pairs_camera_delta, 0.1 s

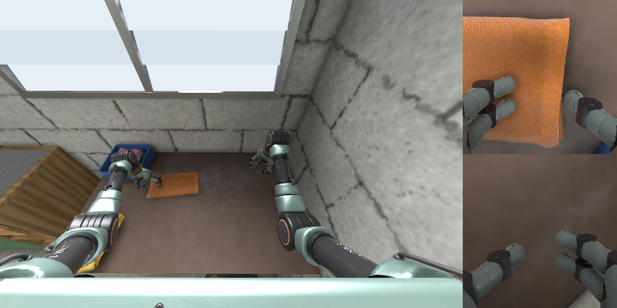R 138 73 786, -17 55 82, -69 -66 30, 29, tips 0 -24 146, 12 23 147, -12 23 147. L -425 168 834, 12 62 77, -99 16 3, 46, tips 0 32 145, 12 -31 147, -12 -31 147. Base. Head 0 50. Camera 769, 0 -64 -77

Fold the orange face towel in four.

R: position x=+0 y=+0 z=+0 grip=+1 thumb thumb_x=+0 thumb_y=+0 thumb_z=+0 index index_x=+0 index_y=+0 index_z=+0 middle middle_x=+0 middle_y=+1 middle_z=+0 | L: position x=+2 y=+2 z=+3 rotation rx=+0.0 ry=+0.3 rz=-0.2 grip=-17 thumb thumb_x=+0 thumb_y=-13 thumb_z=-3 index index_x=+0 index_y=+11 index_z=-2 middle middle_x=+0 middle_y=+11 middle_z=-2 | base forward=+0 left=+0 turn_left=+0.0 | head pan=+0.0 tilt=-0.1
